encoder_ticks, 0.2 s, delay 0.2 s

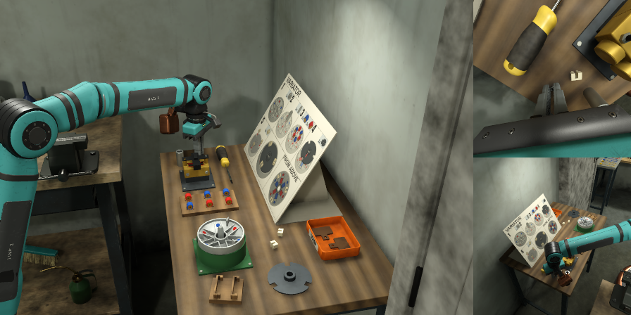R joints -51 19 84 0 77 -105, 555 607 19, 0 0 -100, -41 -91 0, 8. Camera 748 -791 826, -4 86 -51, 100 4 -2
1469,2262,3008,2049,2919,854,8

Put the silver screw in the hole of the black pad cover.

1470,2256,2959,2049,2975,853,0
